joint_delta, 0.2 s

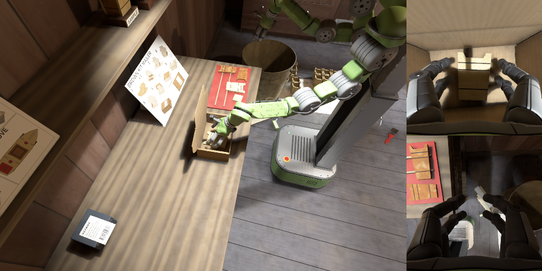R joints 8 -27 96 52 47 -126 128, 539 -246 150, 34 0 -94, 0 -100 0, 32, tips 18 -24 146, 18 24 147, -18 24 146, -18 -24 147. L joints 32 14 48 41 44 -96 86, 635 466 42, 47 -1 -88, -2 -100 0, 86, tips 19 51 147, 18 -51 147, -18 -50 147, -18 51 147. Torso joints 679. Base. Camera 486 1098 996, 17 -54 -83, -96 -27 -3

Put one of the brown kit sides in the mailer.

R500499500501500500500500t500500500i500500500m500500500r500499500 L501489566502532424549501t500500500i500500500m500500500r500500500 B500500500
